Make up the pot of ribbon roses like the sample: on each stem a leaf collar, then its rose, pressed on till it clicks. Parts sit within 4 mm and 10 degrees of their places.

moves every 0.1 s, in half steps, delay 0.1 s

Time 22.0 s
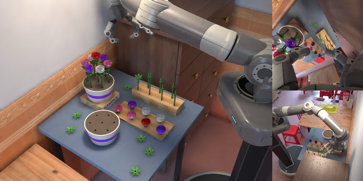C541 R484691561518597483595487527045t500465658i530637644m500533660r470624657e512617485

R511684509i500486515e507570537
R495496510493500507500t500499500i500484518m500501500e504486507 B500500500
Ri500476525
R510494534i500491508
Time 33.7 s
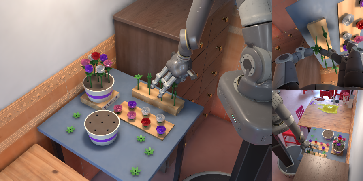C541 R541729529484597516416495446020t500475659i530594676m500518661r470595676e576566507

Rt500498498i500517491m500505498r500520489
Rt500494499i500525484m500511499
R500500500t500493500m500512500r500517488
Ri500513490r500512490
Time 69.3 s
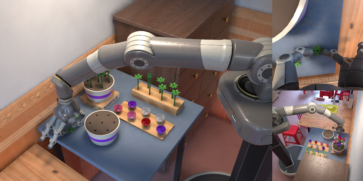C541 R422760485496600496432495427022t500475658i530625657m500521660r470625657e502636459

Rt500496499i500498502m500497498r500499501
Rt500497499i500495504m500495497r500496504
Ri500493506r500494505
Rt500503499i500493506m500495498r500493506
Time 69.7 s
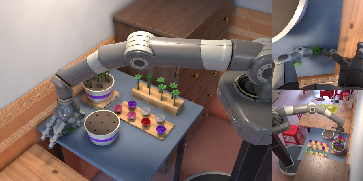C541 R422760485496600496432495427023t500473657i530622659m500519659r470623659e502636459

Ri500493505m500495499r500494505
Ri500492506r500495504
Ri500492505r500497502
R500500500i500494504
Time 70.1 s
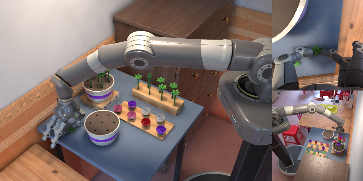C541 R422760485496600496432495427021t500474657i530613666m500518660r470615665e502636459

R500492500r500498501
R500478500r500496502
R501454501i500497502r500494504
R504432502t500502500i500498501m500497499r500494504
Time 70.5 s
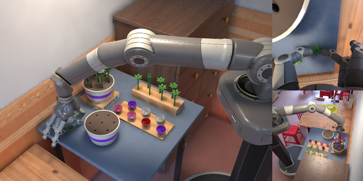C541 R423757485496600496432495427021t500474657i530608669m500518660r470611667e502634458

R513412505e509420483
R525402509t500502499m500496498
R550410516500496497500t500503499i500498501r500497502
R574428527500494497500
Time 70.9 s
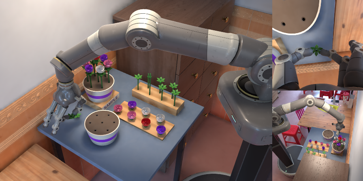C541 R427738486496600496432494427021t500474658i530606670m500518660r470607670e504616456

R592454537499494499500r500498501
R602472542499494499500i500501500
R606480549500492497500r500502499
R603480552500492497500i500502499r500503498
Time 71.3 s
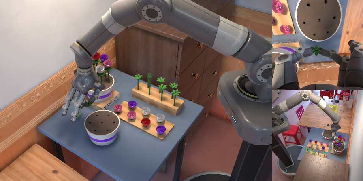C541 R447728495496600496436494423021t500474658i530605671m500518660r470604672e512595459

R600480557499492499500e540448534
R595480561500492500500e540454534
R594480563501494499500e541460541
R592480567500494497500e542466545
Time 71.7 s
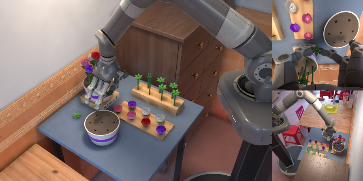C541 R469724508496600496441494419021t500474658i530607670m500518660r470607670e522582467

R591480571500492497500e542470545
R588480574499492499500e542474545
R584480575499492499500e542480545
R582480577501492499500
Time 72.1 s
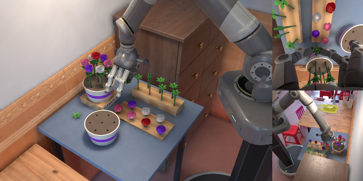C541 R489719524497600495446494416021t500474658i530607670m500518660r470607670e532575478

R579480579501494499500
R574482576499494499500
R563484567500494500500
R549488556501496499500
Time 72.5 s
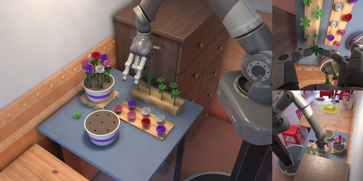C541 R506715541497600495451494413021t500474658i530607670m500518660r470607670e542572488

R533492538501496499500
R518496522
R510498510i500501500
Rt500502499i500499501r500499501
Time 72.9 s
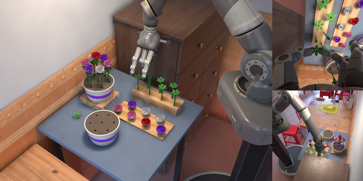C541 R513713549497600496453495412021t500474658i530607670m500518660r470607670e546571493

Rm500497499
Ri500499500
Rr500500499
R499510499i500501499
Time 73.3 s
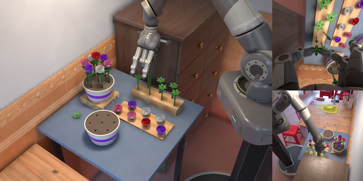C541 R513713549497600496453495412021t500474658i530606671m500518660r470606671e546571493

R500522497
R500538497
R499550499
R500546497
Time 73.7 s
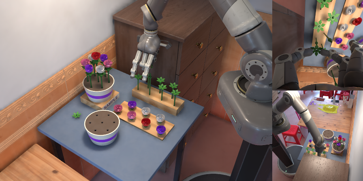C541 R513720548498600496453495412021t500474658i530606670m500518660r470606670e545574495

R500534500e485522511
R500524500
R500516500
R500508500r500501500
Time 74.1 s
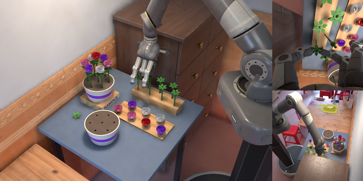C541 R513727548498600496453495412021t500474658i530606670m500518660r470606670e542579498

hold
hold
R500504500
R500510500
R500512500
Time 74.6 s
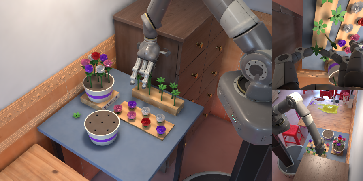C541 R513728548497600496453495412021t500474658i530606670m500518660r470608669e541580499

R500512500i500501500
R501508499t500500499i500505497m500501499r500504497
Rt500497500i500512492m500507500r500512492
Rt500494500i500515488m500511500r500516488
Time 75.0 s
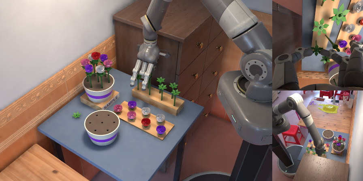C541 R513730548497600496453495412021t500474658i530608669m500518660r470608669e541581500

Ri500513490m500510500
Rm500506500
Rr500503498
hold
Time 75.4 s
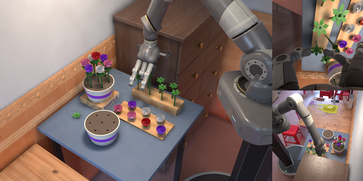C541 R513730548497600496453495412037t500469658i530625657m500529660r470623658e541581500

hold
hold
R500498500t500497500m500504500
R500488500t500495501m500505501
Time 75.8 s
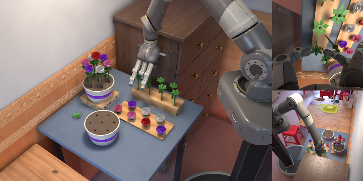C541 R513730548497600496453495412039t500467658i530625657m500530660r470625657e541581500

R500474500
R499448499
R496428493
R481420468499496499500m500501500
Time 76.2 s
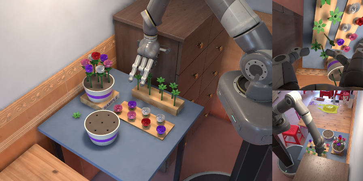C541 R512722548497600496453495412048t500463659i530625657m500534661r470625657e543577497

R462424442499490499500
R442442423500486500500
R430464410499482499500
R418474409499482499500e475490441
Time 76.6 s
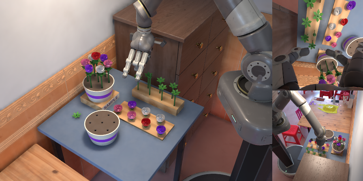C541 R503707534497600496460495408049t500463659i530625657m500535661r470625657e546567485

R411474416500482500500
R405472422500480500500
R402472433500480500500
R394474445499480499500
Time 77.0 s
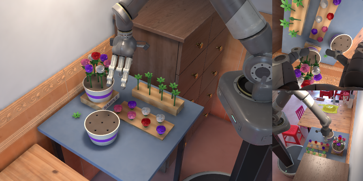C541 R483701516498600496474495403049t500463659i530625657m500535661r470625657e541565473

R388474456497480500500
R382472467499482501500
R383472480501482501500
R386474492501482501500e446558498
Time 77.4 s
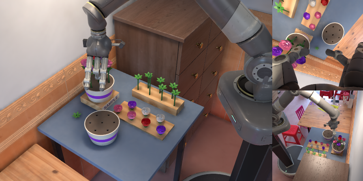C541 R458695507500600495489495401049t500463659i530625657m500535661r470625657e532571469

R388480500499484501500e446570507
R398506508499484501500e443586518
R409538514500486503500
R432576512500492503500
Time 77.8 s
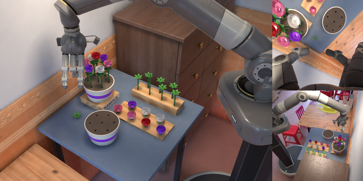C541 R434694507501600495502495400049t500463659i530625657m500535661r470625657e519588471

R460606507500496503500
R484620504
R496624504
R500624503
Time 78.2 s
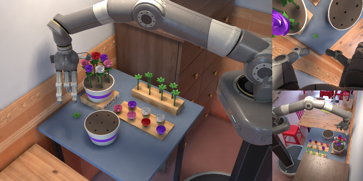C541 R426717508501600494505494400049t500463659i530625657m500535661r470625657e510609475

R500624503
R500612503501500501500
R503594503
R501568501
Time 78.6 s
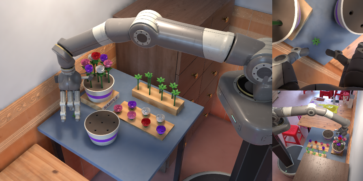C541 R426742508502600494505494400049t500463659i530625657m500535661r470625657e507627477

R501542501
R500520500
hold
R500500500
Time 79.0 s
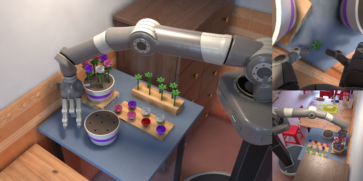C541 R426751508501600495505495400049t500463659i530625657m500535661r470625657e507635478

hold
hold
R500506500
R500516500
R500530500
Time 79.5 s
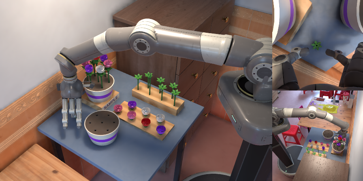C541 R426752508501600495505495400049t500463659i530625657m500535661r470625657e507636478

R500540500
R500538500
R500526500
R500514500
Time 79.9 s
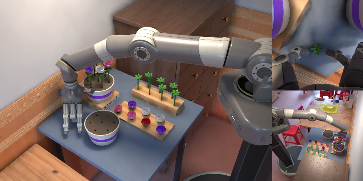C541 R426759508501600495505495400049t500463659i530625657m500535661r470625657e507644478

hold
R499500501
Rt500506499m500494499
Rt500512499m500488499
Rm500488499
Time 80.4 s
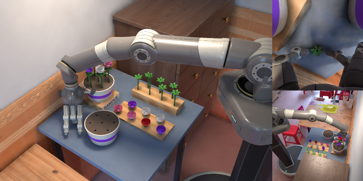C541 R426761508501600495505495400047t500464659i530625657m500534660r470625657e507646479

Rt500511500m500488500
Rt500510500m500489501
Rt500505500m500499500
Rt500497498i500499501m500498498r500499501
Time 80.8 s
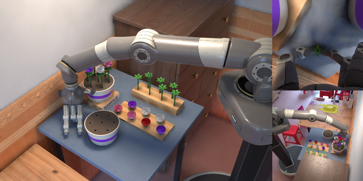C541 R426760508500600495505495400023t500475659i530625657m500521661r470625657e507645479

Rt500497498i500496503m500496497r500496503
Ri500494505r500494505
Rt500502499i500494505m500494498r500493506
Ri500492506r500492506
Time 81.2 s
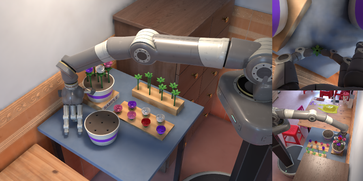C541 R426760508500600495505495400023t500474657i530621660m500520659r470621660e507646479

Ri500492506r500493505
Rm500495499
R501498499i500494504r500495504
R501488499r500494504
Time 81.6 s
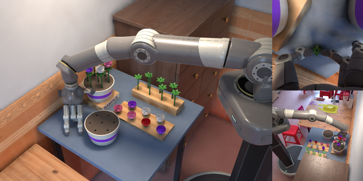C541 R426760508500600495505495400021t500474657i530613667m500519660r470613666e507645478

R500472500t500504499i500496502m500494497r500496503
R500446500t500505499i500496502m500493497
R500422500i500494503m500492497r500497502
R500400500t500506498i500493504m500491496
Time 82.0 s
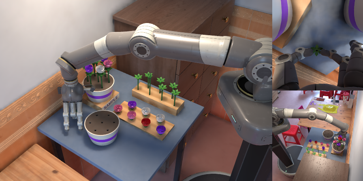C541 R426754508500600495505495400021t500474658i530607670m500519660r470608670e507638478

R500388500i500492504r500496502e508412485
R500380500i500493504r500497502
R501380499m500491496r500496502
R506378500499502499500
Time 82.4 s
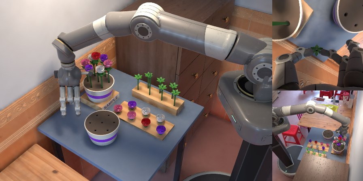C541 R426730508500600495505495400020t500475658i530598674m500518660r470604672e508618476

R516382499499504499500
R533388500499510499500i500498501r500497501
R554406499500518497500
R578444501500526497500r500496502
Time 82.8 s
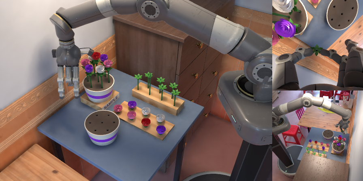C541 R430704508499600495501495400020t500475658i530596676m500518660r470600674e514598474

R595480502499530499500r500496502e548414478
R607498507499534499500e550422481
R614500511500538497500e554430488
R618500521500540497500e555440492
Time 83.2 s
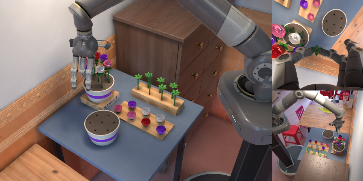C541 R450697509498600495479495402020t500475658i530595676m500518660r470596676e526578469

R618500530499540499500e553448495
R615500535499540499500
R613500542500540497500
R612500546500538497500
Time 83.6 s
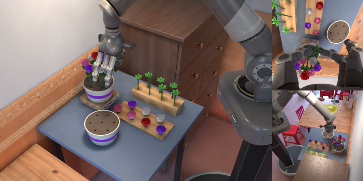C541 R476697515496600496450494414020t500475658i530595677m500518660r470595676e538566469

R607500551499538499500
R605500558500538500500
R600502560501538499500
R582512550500532497500
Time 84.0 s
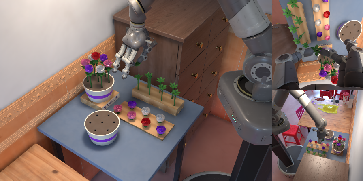C541 R500697527495600497426494433020t500475658i530595677m500518660r470595676e547560472

R558522539499522499500
R532528522499512499500
R512526508
R503516500
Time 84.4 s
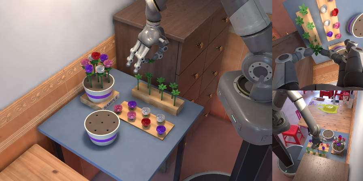C541 R514701536495600497415494447020t500475658i530595677m500518660r470595676e550560478

R499506499e490504495
hold
hold
R500508500
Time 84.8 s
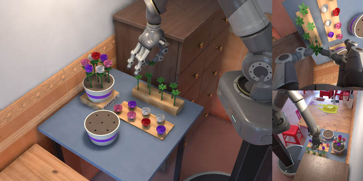C541 R514703536496600497415495447020t500475658i530595677m500518660r470595676e548562478

R500522500
R500538500
R499550499
R499546499
